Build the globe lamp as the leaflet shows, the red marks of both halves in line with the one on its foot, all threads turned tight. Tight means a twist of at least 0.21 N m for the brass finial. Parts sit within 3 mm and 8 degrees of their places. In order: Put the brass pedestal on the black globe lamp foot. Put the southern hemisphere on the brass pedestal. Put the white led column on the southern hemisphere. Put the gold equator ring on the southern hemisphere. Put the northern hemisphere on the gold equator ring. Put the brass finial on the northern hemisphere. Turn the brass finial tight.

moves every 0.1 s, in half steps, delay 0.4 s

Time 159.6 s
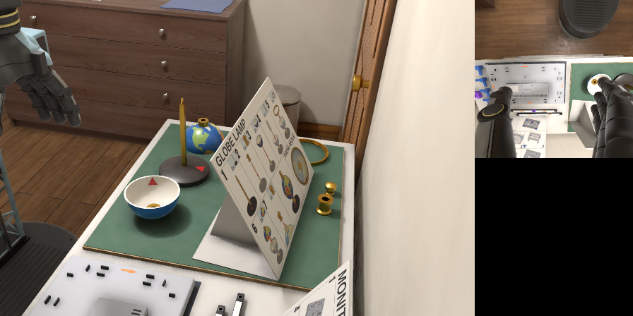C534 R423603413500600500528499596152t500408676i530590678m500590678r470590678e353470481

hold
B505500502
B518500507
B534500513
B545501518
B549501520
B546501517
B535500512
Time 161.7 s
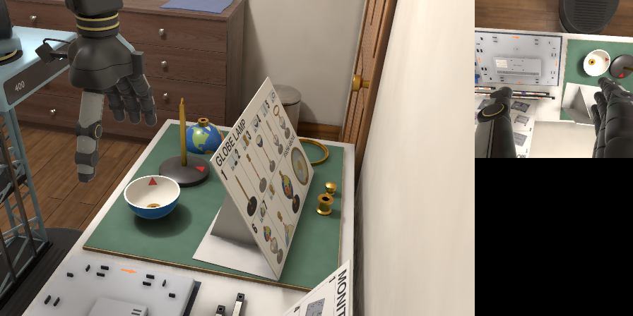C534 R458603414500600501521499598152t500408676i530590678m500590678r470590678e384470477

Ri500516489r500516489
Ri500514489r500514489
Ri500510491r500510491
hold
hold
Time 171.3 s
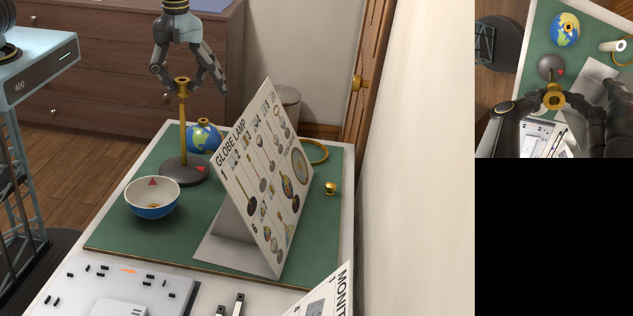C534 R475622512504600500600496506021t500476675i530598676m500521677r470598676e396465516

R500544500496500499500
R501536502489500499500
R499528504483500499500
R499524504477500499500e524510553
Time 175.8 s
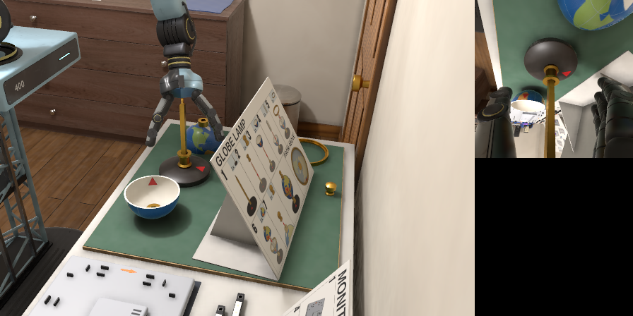C534 R476658514511586450599497516152t500407676i530590678m500591678r470590678e430490558

R498484446514488506500e485480429
R495492447514490504500e489486434
R489502451511492503500e494494439
R487508456512490505500e498498438
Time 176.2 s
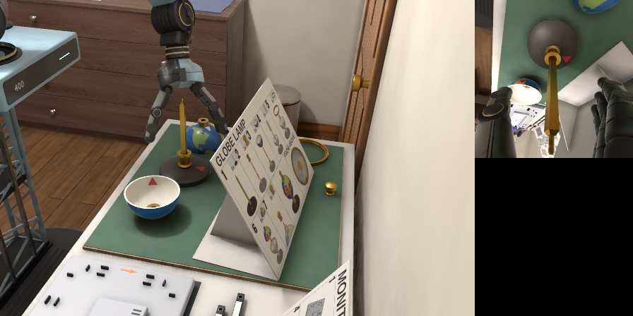C534 R478649504512592462597497526152t500407676i530590678m500591678r470590678e423480540

R487508456512490505500
R487510456512492505500
R481514458512492505500e498502430
R477518459512490505500e498506432
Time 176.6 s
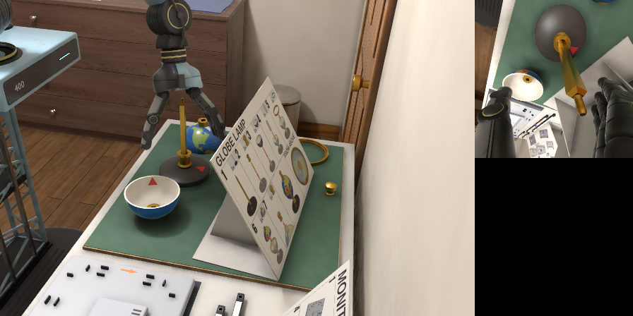C534 R477648493512595472594498533152t500407676i530590678m500591678r470590678e420477526

R478520461512490505500e499508427
R477520459512490507500e496510424
R473524460513488509500e497514420
R465530460513488509500e496518416
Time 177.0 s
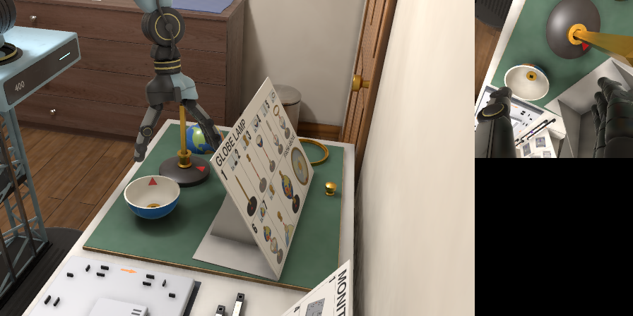C534 R474650484510598480592499539152t500407676i530590678m500591678r470590678e420477512

R463532459515488508500e496520418
R464530465512488507500e494522425
R469526474511490507500e494520433
R481516485507494504500e495514456
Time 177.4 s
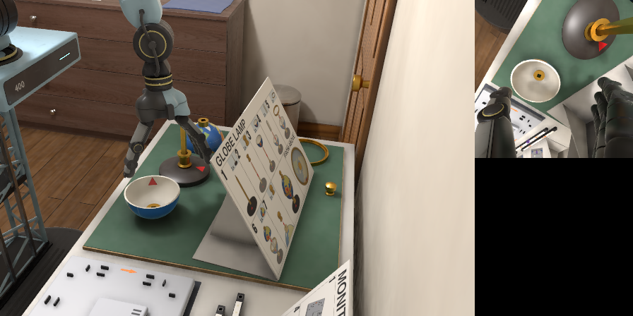C534 R469654476506599489588500547152t500407676i530590678m500591678r470590678e420479497

Re497506482
R498500501
hold
hold
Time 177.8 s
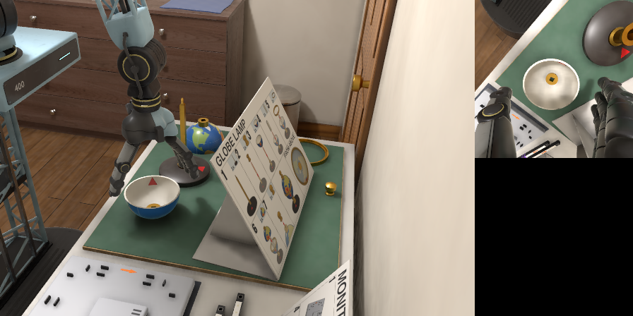C534 R461661469501600498584500554152t500407676i530590678m500591678r470590678e419484481

hold
hold
R502516501t500503500i500497500m500497500r500497500
R504534501501500502500t500505500i500495500m500495500r500495500
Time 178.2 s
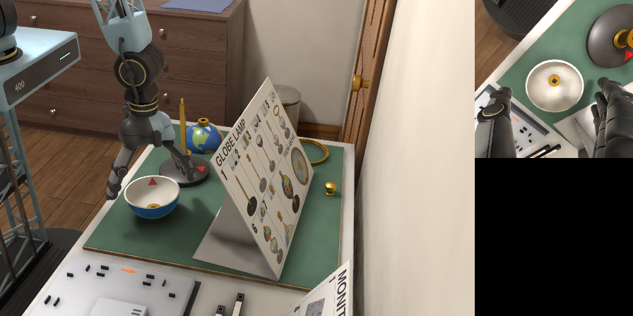C534 R460662468501600500584500555152t500407676i530590678m500591678r470590678e419484479

R504540501i500495500r500495500
R501536502t500505500i500495500m500496500r500495500
R498522501t500507500i500493500m500494500r500493500
R500510500t500509500i500491500m500491500r500491500
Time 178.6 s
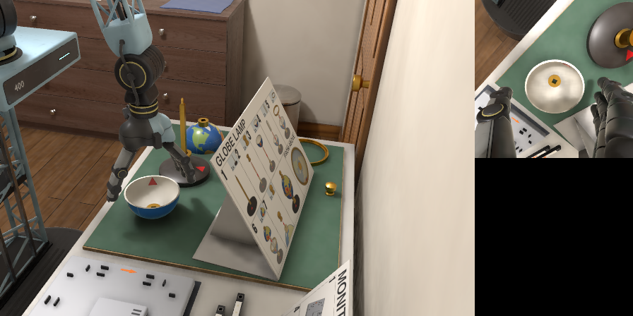C534 R460664468500600500584500555152t500409676i530588678m500589679r470588678e420485478

R500504500t500509499i500490499m500490499r500490499
Rt500508499i500490499m500490499r500490499
Rt500507500i500490500m500490500r500490500
R500500500500498500500t500506500i500495500m500501500r500495500
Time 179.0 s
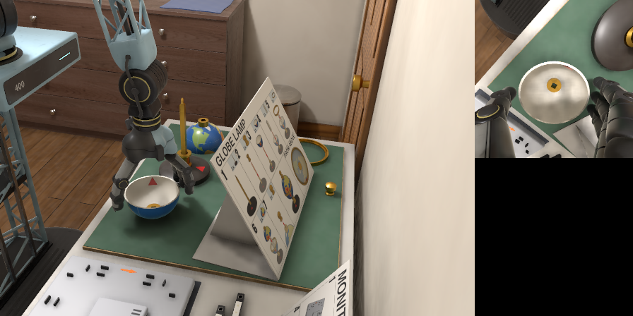C534 R461670468500600500584500555141t500417677i530580679m500581679r470580679e426490477

Rt500494500i500495500r500495500
Rt500501501i500498500m500495500r500498500
Rt500509502i500495501m500491501r500495501
Rt500516502i500493501m500489501r500493501
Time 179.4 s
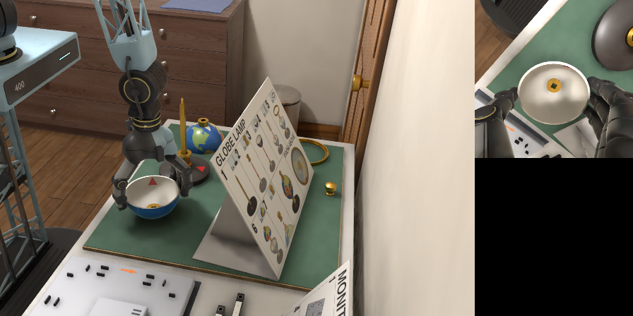C534 R461671468500600500584500555124t500425676i530567678m500572678r470567678e427491477

R500498500r500493501
R500484500t500517501i500490500m500487501r500489500
R500468500500504500500i500489500
R498458501500514500500
R499456502500524500500
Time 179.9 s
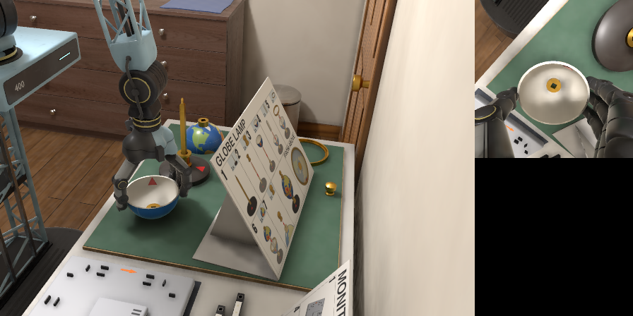C534 R461671468500600500583500556123t500425676i530565678m500571678r470565678e427491477

R501452504500532500500
R502446506500536500500
R503444510500538500500
R503446511500538500500
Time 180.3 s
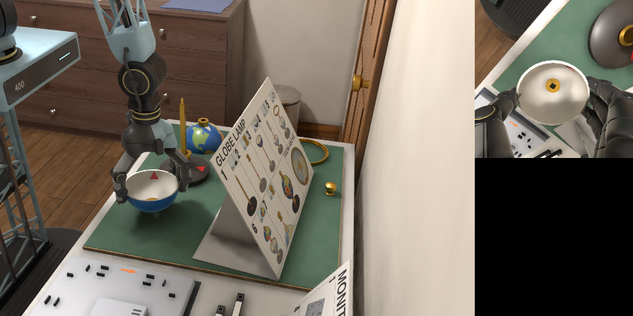C534 R461665468500600500586500552120t500426676i530563678m500570678r470562678e423487478

R505448515500536500500
R506448519500536500500
R504448520501538502500
R503448518501538502500
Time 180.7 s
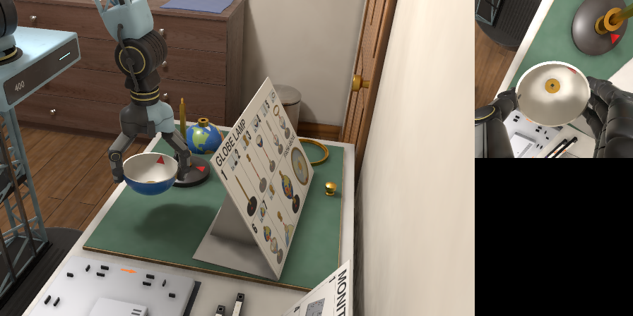C534 R461654469500600500596500528119t500427676i530563678m500569678r470562678e415480485

R503448516500536500500
R501448516500536500500
R502448520500536500500
R507450523500536500500
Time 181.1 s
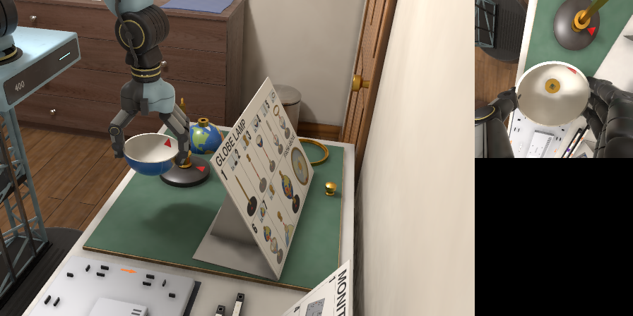C534 R462643473500600500600500500119t500427676i530563678m500569678r470562678e408473494

R510452526500536500500
R511456530502538499500
R510460534502538499500
R513462536501536502500
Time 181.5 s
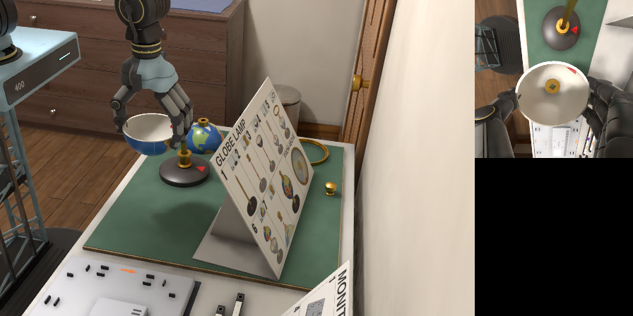C534 R462632477500600500596500473119t500427676i530563678m500569678r470562678e400468502

R514464540501536502500
R517468543500536500500
R517472543500536500500
R520474544500536500500
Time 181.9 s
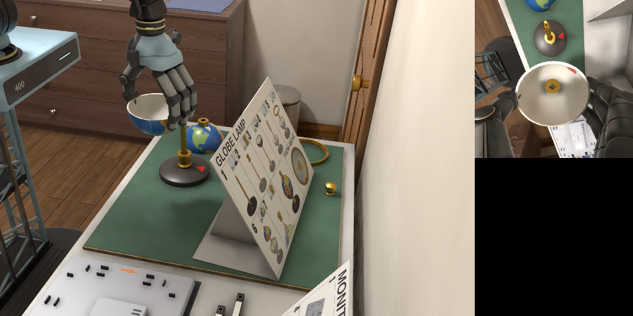C534 R464623483500600500585500447119t500427676i530563678m500569678r470562678e393465509

R520478546502538499500
R519480549502538499500
R519484549500536500500
R521486548500536500500
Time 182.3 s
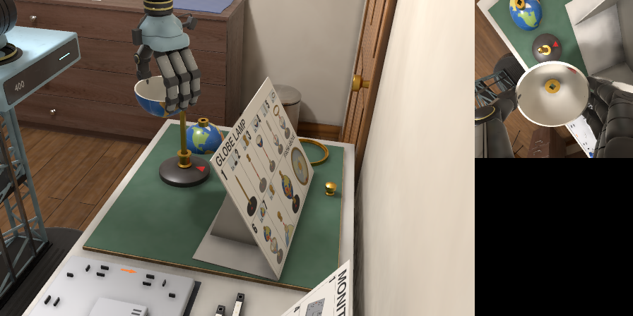C534 R468616492500600500567500426119t500427676i530563678m500569678r470562678e389464514

R520490544502532499500
R516494539502528499500
R510502526500520500500
R507506515500510500500
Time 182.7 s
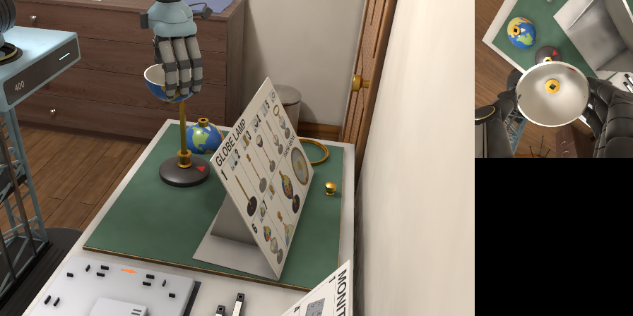C534 R472611502500600500544500410119t500427676i530563678m500569678r470562678e388463517

R504504505
hold
hold
hold
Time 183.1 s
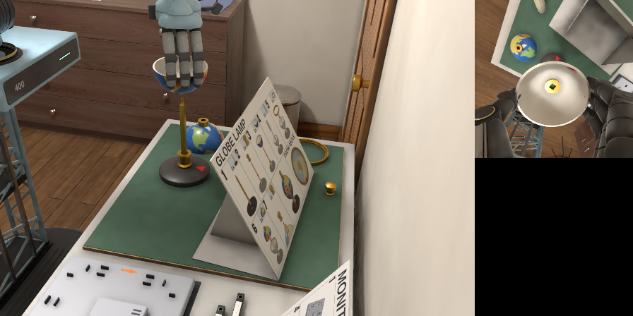C534 R475611511500600500524500403119t500427676i530563678m500569678r470562678e389463519

hold
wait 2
R498502501498496499500
R499506502495490497500
R499512502493486498500
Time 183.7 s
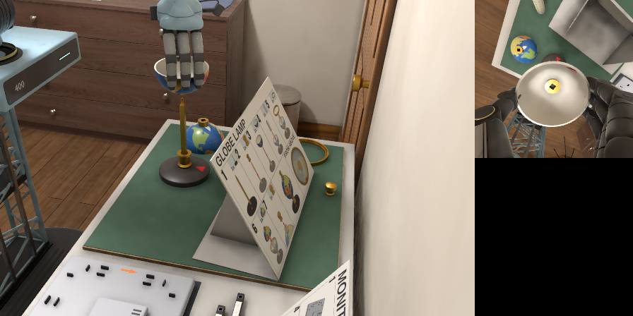C534 R475611511500600500523500403119t500427676i530563678m500569678r470562678e390464520

R498516501493488498500
R500526500498492499500
R500534500
R499546498500500500500
R500556500
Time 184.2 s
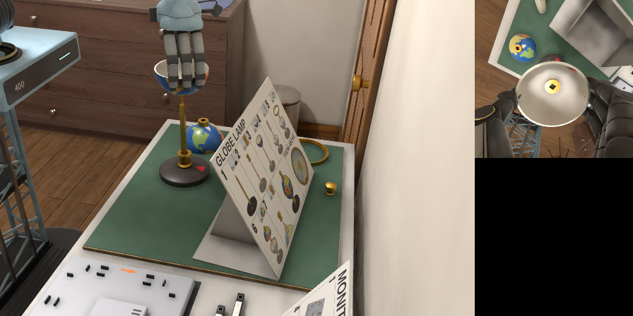C534 R475613512501600497529497404119t500427676i530563678m500569678r470562678e390464520

R500572500
R501584502
R500590500
R500588500
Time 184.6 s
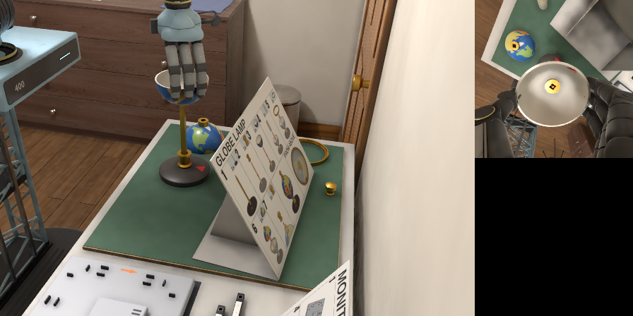C534 R475620511502600496532496405119t500427676i530563678m500569678r470562678e396465520

R500584500
R500576500
R500556500
R498536501
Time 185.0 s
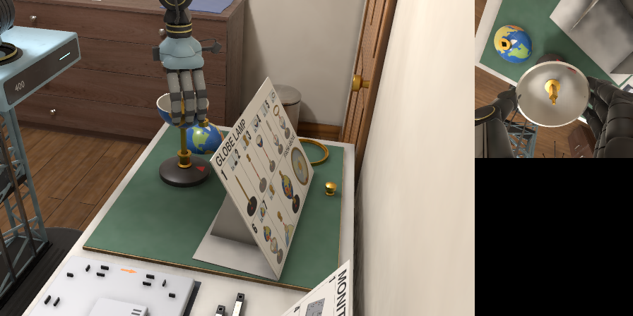C534 R475637511501600496532496405119t500427676i530563678m500569678r470562678e411471521

R498516501
R500506500
hold
hold
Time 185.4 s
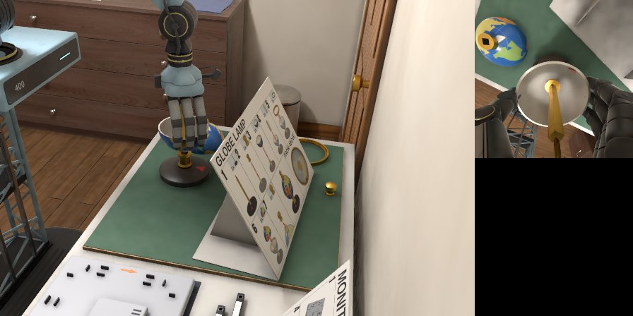C534 R475653511501600496532496405119t500427676i530563678m500569678r470562678e425479520

Rt500513502i500495501m500490501r500496501
Rt500504503i500509501m500498502r500511501
Rt500492503i500537494m500510502r500533497
R500502500t500480499i500551485m500513501r500546489
Rt500482498m500517499r500540485
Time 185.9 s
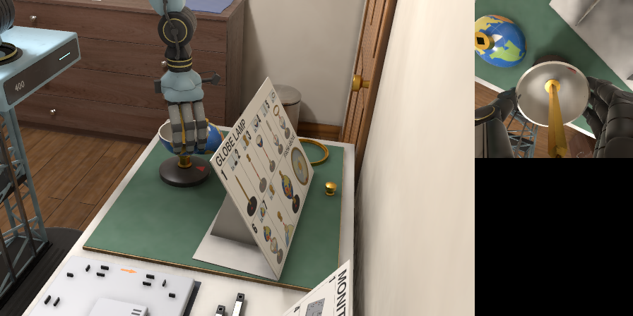C534 R475656511502600496532496405119t500427676i530563678m500569678r470562678e426481520

Rt500492499i500523487m500511499r500525486
Rt500498500i500511492m500507499r500515490
Rt500499500i500509493r500510492
Rt500497500r500508494
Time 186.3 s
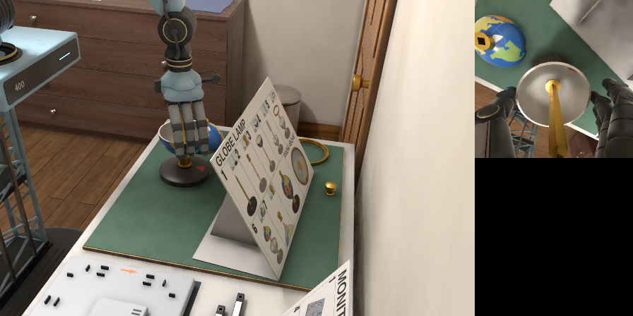C534 R475656512502600496532496405143t500414677i530605670m500581679r470601673e426481520

R500490500i500504497
R500472500
R503456503500498500500t500505500m500496500
R507448508499494502500t500508500m500493500
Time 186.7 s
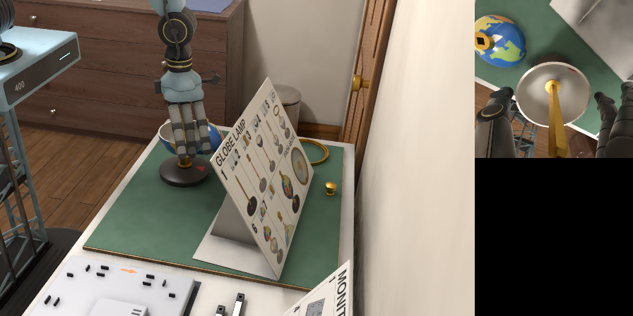C534 R475656512502600496532496405152t500409676i530622659m500591678r470621660e427481520

R518452524498486507500t500510499m500490500
R536458550497478509500t500509499m500490500
R553466572497470511500t500509499m500490500e510508526
R559476585496468514500t500508500m500490500e528518529
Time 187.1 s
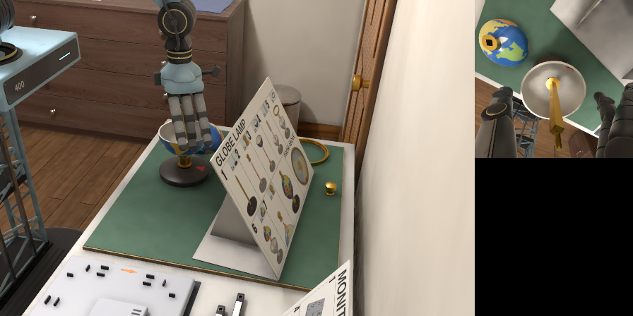C534 R475649512502600496533496406152t500410677i530625657m500588678r470625657e422478521

R560488589494468514500t500507500m500490500
R559498593493466512500t500506500m500489500
R561506592493466512500t500506500m500489500
R565512585493468511500t500507499m500489499
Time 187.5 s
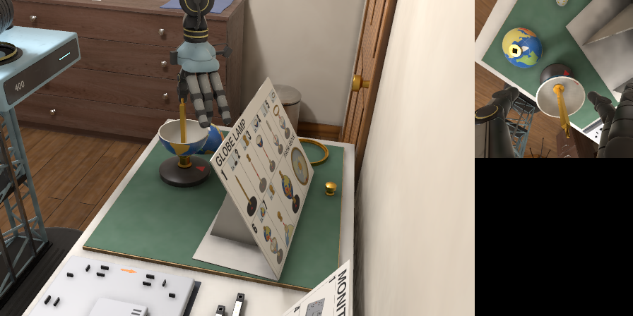C534 R483641524496600493549496413130t500422676i530625657m500575678r470624657e419476525

R572522574493468511500t500508499m500489500
R581530561490466509500t500508499m500489500
R589536534490466509500t500508500m500489500
R592538502490468507500t500509500m500489500
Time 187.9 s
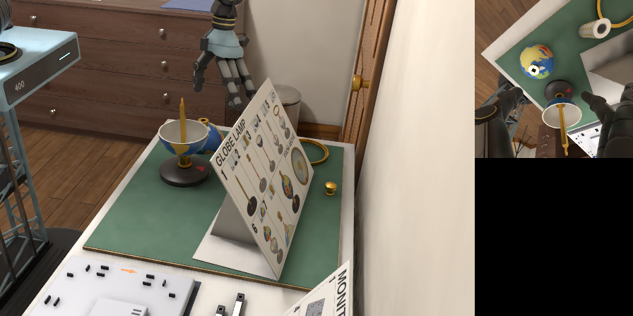C534 R496640543489598486569498428110t500429677i530625657m500562678r470624657e428483534

R590534473490470507500t500510500m500495500
R585528456491474505500t500510500m500496500
R569520452494482502500t500509500
R548512458498490499500t500509500m500498500
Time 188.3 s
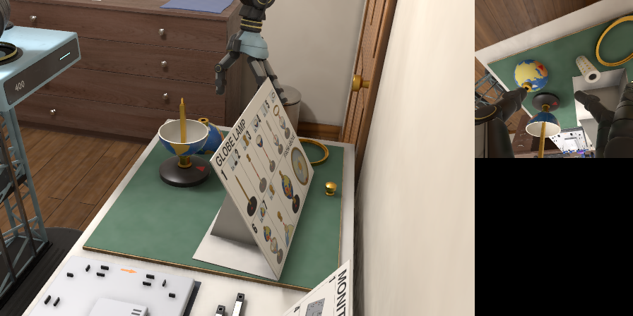C534 R514647554486596476585500448088t500438676i530625657m500549678r470624657e443497544

R529504471t500501500m500497500
R511502486499500498500t500505500i500498502m500489499r500498501
Rt500502500i500499500m500499500r500500499
Rm500499500
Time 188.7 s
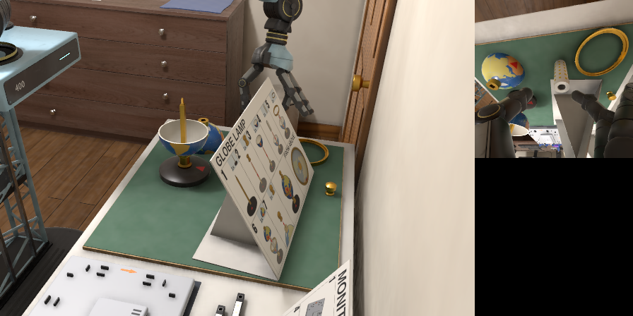C534 R530652546486594469593501462072t500448676i530625657m500544678r470624657e454510544

R500498500t500503500i500502498m500505501r500505496
Ri500503497m500503500r500505496
Ri500503497m500503500
Ri500505496r500503497
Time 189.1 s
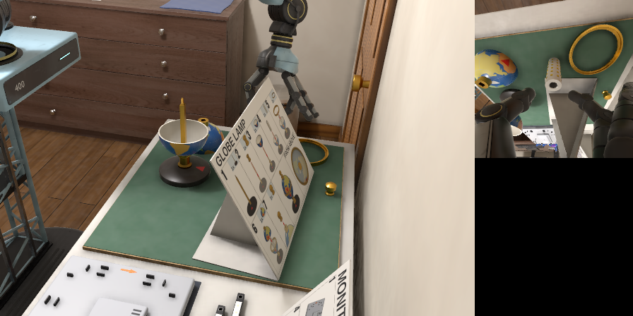C534 R533653543487594469593500463063t500452676i530622659m500538678r470620661e456512543

Ri500503497
hold
Ri500505496
R500506500t500504500i500505496m500496500
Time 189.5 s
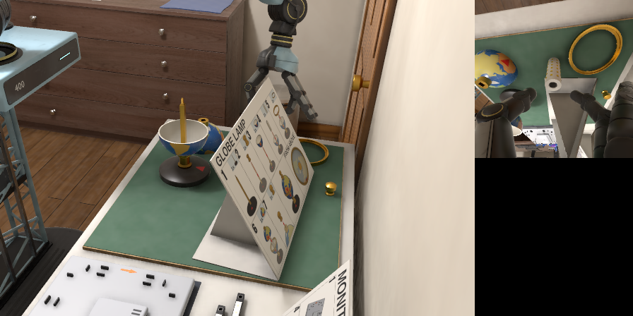C534 R533653543487594468593500463064t500454676i530620661m500542678r470624658e456512543

R498518501t500505500m500495500
R498528501t500505500m500495500
R498534501t500505500m500495500e512518498
R498534501t500503499r500499501e512518498
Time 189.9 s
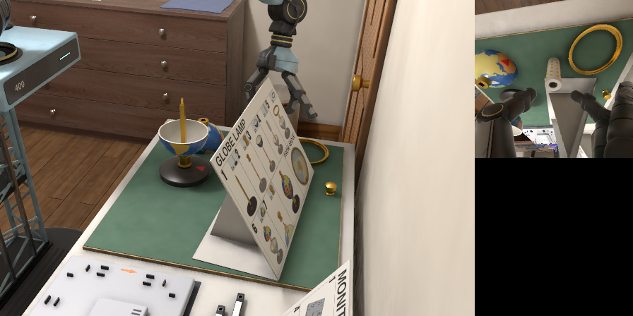C534 R533653543487594469593500463064t500455676i530621661m500542678r470625657e456512543

R499532498t500507499i500498502m500490498r500496504e511518501
R500522500t500503500i500500499m500498500r500501500e507512502
R500512500t500505500m500496500r500501499e504506501
Rt500507501i500501499m500495501
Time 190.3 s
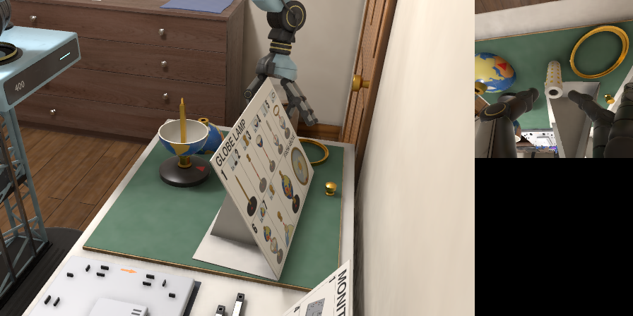C534 R532659543487594468593500463053t500460676i530624657m500537678r470625657e458515543

R499502498t500510500m500491500
Rt500510500m500495500
R500502500t500502500m500495500
Rt500503499i500502498m500493498r500502498
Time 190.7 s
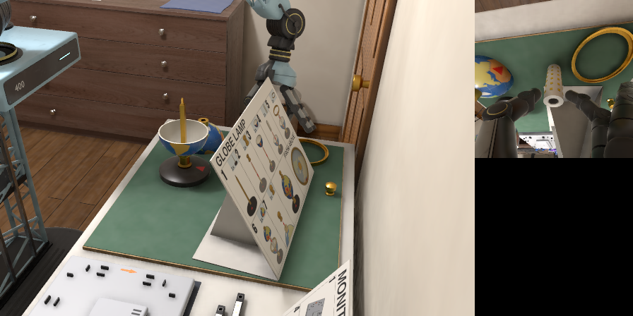C534 R532663543487594468593500463043t500465676i530621661m500531678r470623658e460518544

Rt500507497i500498502m500485495r500498502
Rt500513496i500494505m500480493r500494505
R500490500i500491507r500492507
R500470500500498500500t500513496i500491507r500492506
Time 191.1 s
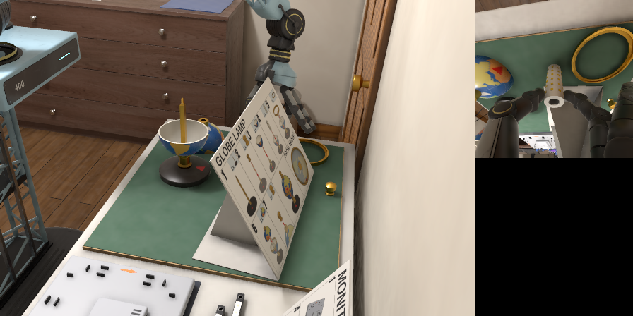C534 R532663543487594469593500463033t500471676i530622659m500527679r470622659e460518544

R493444498500494500500i500494504r500493505
R484418496500490500500i500497502r500494504
R474402495500488500500
R462396493500488500500i500496502r500496503
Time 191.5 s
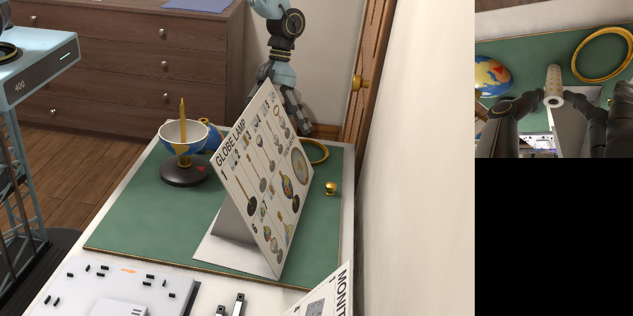C534 R532662543487594468593500463030t500472676i530613667m500525678r470614666e460518544

R454398487498486501500i500497502r500496502
R449400482499486502500i500497502r500498501
R446404479499486502500i500496502
R443408471501486502500i500498501r500497501
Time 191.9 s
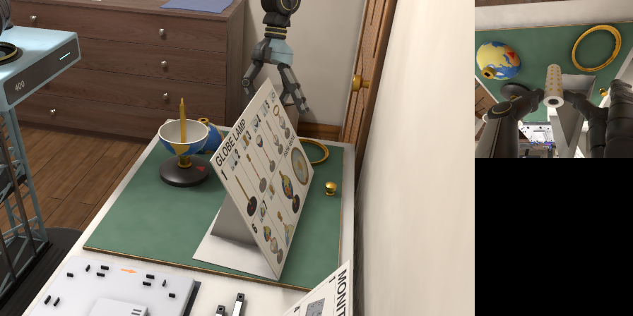C534 R528645543490594468595500470030t500472676i530609670m500525678r470608670e452506542

R437416463501486502500
R429426452499486502500i500498501r500496502
R422440448499486502500r500495502
R415454446499486502500
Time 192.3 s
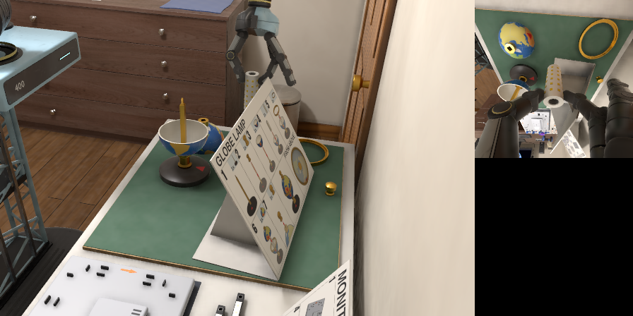C534 R518624538494594466598499481030t500472676i530603673m500525678r470605672e436489538

R410464443499488502500i500498501r500495502
R406472445501488502500
R410480450501486502500
R415486454499488502500i500498501r500498501
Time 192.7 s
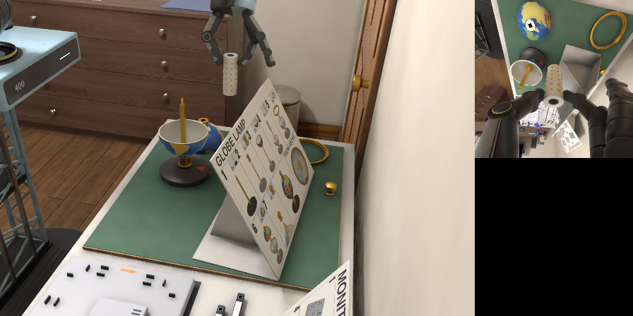C534 R502609528498594466600499492030t500472676i530602674m500525678r470599674e416475531

R435496465499492502500
R461504480500496500500
R481506491500498500500
hold
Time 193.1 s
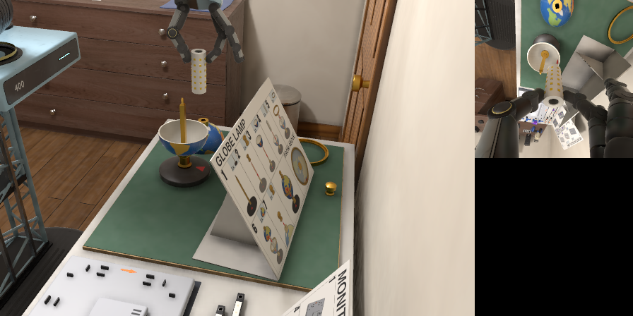C534 R483604517501594466600499502030t500472676i530600674m500525678r470596676e396466526

R499500498499500502500
hold
R500500500
hold
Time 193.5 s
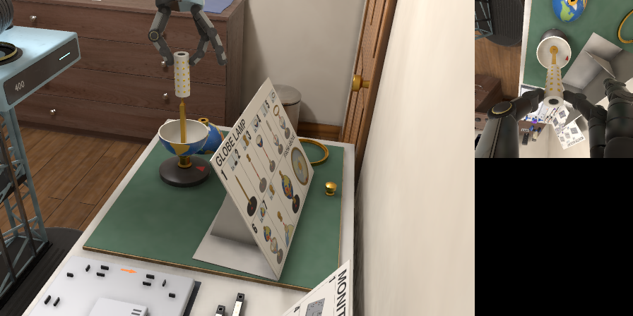C534 R475604513503594466600499506030t500472676i530599675m500525678r470594676e387463524

hold
hold
R500510500502500499500
R498520499
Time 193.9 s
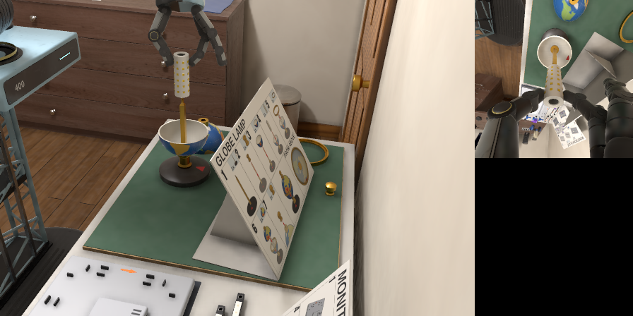C534 R475604513502594466600500506030t500472676i530599675m500525678r470594676e388463524

R499528498
R500530500
R500536500
R500546500
R500562500
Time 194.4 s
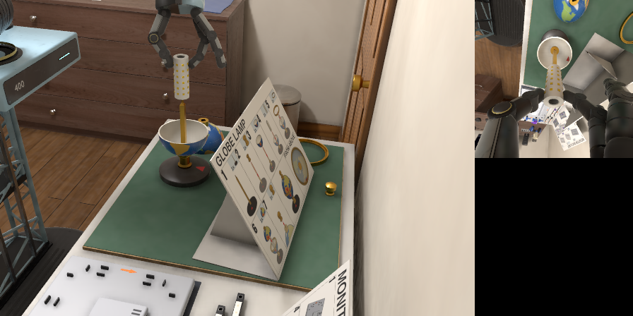C534 R475606512502594466600500506030t500472676i530599675m500525678r470594676e389463524

R500574500
R500580500
R500580500
R498574501e561530507
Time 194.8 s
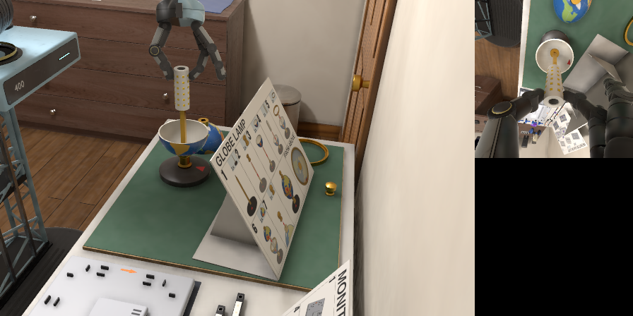C534 R475615512502594466600500505030t500472676i530599675m500525678r470594676e395465525

R498564501
R500548500
R500532500
R500514500
